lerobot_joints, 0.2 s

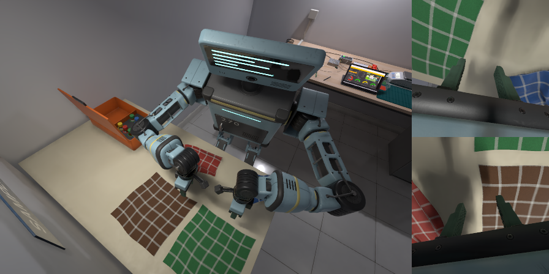R joints 93 27 -64 108 72 -110 -17, 465 -107 83, -1 -1 -100, 100 1 -1, 55. L joints 109 32 -82 110 -97 95 -13, 464 111 90, 0 0 -100, -100 0 0, 52. Torso joints 388. Base. Camera 792 82 831, -63 -24 -74, -41 91 6
{"right_j1.pos": 93.3, "right_j2.pos": 26.6, "right_j3.pos": -64.4, "right_j4.pos": 108.4, "right_j5.pos": 72.4, "right_j6.pos": -110.1, "right_j7.pos": -16.6, "right_grip.pos": 50, "left_j1.pos": 108.6, "left_j2.pos": 32.1, "left_j3.pos": -81.9, "left_j4.pos": 109.9, "left_j5.pos": -97.0, "left_j6.pos": 95.5, "left_j7.pos": -13.3, "left_grip.pos": 47, "t1.pos": 388.4, "forward.pos": 0.0, "left.pos": 0.0, "turn_left.pos": 0.0}

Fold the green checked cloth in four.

{"right_j1.pos": 93.3, "right_j2.pos": 26.7, "right_j3.pos": -64.3, "right_j4.pos": 109.3, "right_j5.pos": 72.5, "right_j6.pos": -110.2, "right_j7.pos": -16.0, "right_grip.pos": 50, "left_j1.pos": 108.6, "left_j2.pos": 32.3, "left_j3.pos": -81.8, "left_j4.pos": 110.7, "left_j5.pos": -97.0, "left_j6.pos": 95.6, "left_j7.pos": -12.7, "left_grip.pos": 47, "t1.pos": 388.4, "forward.pos": 9.8, "left.pos": -2.0, "turn_left.pos": 1.1}
